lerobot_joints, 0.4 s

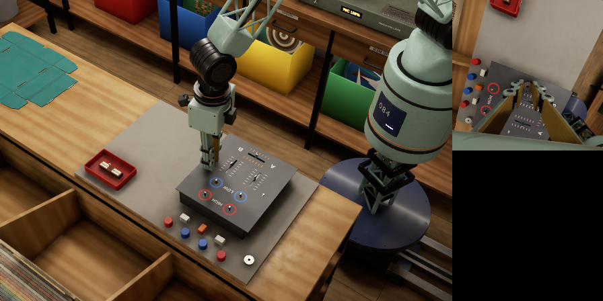R joints 2 42 102 0 37 -130, 812 -22 102, 0 0 -100, -78 -63 0, 24. Torso joints 166. Base. Camera 1253 761 1154, -35 -56 -75, -87 49 4
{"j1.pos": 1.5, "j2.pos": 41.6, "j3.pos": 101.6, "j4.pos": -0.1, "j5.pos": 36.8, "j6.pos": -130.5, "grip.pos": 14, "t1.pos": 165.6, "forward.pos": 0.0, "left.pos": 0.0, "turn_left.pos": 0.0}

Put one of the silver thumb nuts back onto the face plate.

{"j1.pos": 1.6, "j2.pos": 41.7, "j3.pos": 101.6, "j4.pos": 0.0, "j5.pos": 36.8, "j6.pos": -92.6, "grip.pos": 0, "t1.pos": 165.5, "forward.pos": 0.0, "left.pos": 0.0, "turn_left.pos": 0.0}
